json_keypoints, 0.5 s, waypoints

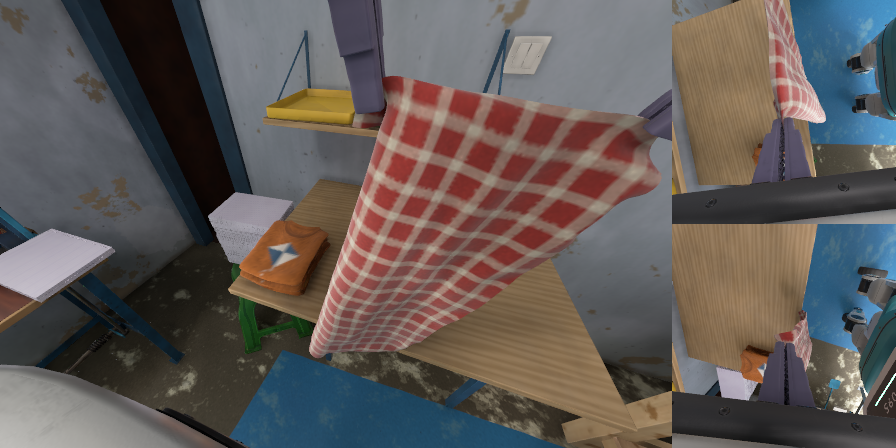R 362 -120 1347, 21 21 -96, -98 1 -21, 2. L 361 79 1347, 21 -21 -95, -98 0 -22, 3. Base. Head 20 40. Camera 146 31 1383, 72 26 -64, 35 -94 0
{"right": {"points": [336.8, -145.3, 1461.8, 372.4, -120.4, 1349.5, 351.3, -120.2, 1344.9]}, "left": {"points": [335.2, 104.0, 1461.5, 349.4, 78.5, 1344.6, 371.8, 78.5, 1349.5]}, "base": [0.0, 0.0, 0.000], "head": [0.352, 0.699]}

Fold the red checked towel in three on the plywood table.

{"right": {"points": [340.0, -147.6, 1460.3, 374.3, -122.4, 1347.6, 354.7, -122.3, 1343.5]}, "left": {"points": [340.7, 101.6, 1460.8, 351.7, 76.8, 1343.2, 376.6, 76.4, 1348.3]}, "base": [-1.0, -0.6, 0.003], "head": [0.354, 0.697]}
